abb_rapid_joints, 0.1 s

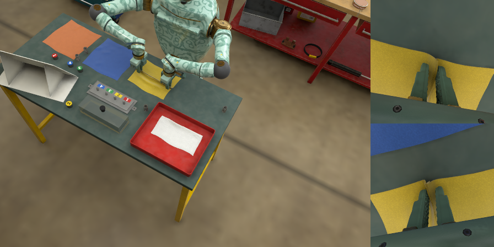R joints 106 36 -106 125 113 -92 31, 394 -121 864, -1 0 -100, -100 7 1, 12. L joints 108 29 -107 119 115 -90 22, 411 92 864, -1 1 -100, 100 -5 -1, 13. Torso joints 246. Base. Camera 1402 585 2271, -49 -17 -85, -46 88 9
T_ROB_R: MoveAbsJ [106.4,35.6,-105.6,125.0,113.5,-92.5,30.9], vmax, fine, tool0;
T_ROB_R: g_MoveTo 12.2;
T_ROB_L: MoveAbsJ [108.3,28.9,-107.3,118.6,115.3,-89.6,22.2], vmax, fine, tool0;
T_ROB_L: g_MoveTo 12.8;
Set_torso [246.2];
Set_base [0.0,0.0,0.0];

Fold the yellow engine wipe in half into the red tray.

T_ROB_R: MoveAbsJ [106.1,35.6,-105.7,125.0,113.2,-92.3,30.8], vmax, fine, tool0;
T_ROB_R: g_MoveTo 11.8;
T_ROB_L: MoveAbsJ [107.9,28.8,-107.4,118.4,115.4,-89.5,22.1], vmax, fine, tool0;
T_ROB_L: g_MoveTo 12.3;
Set_base [0.0,0.1,0.0];
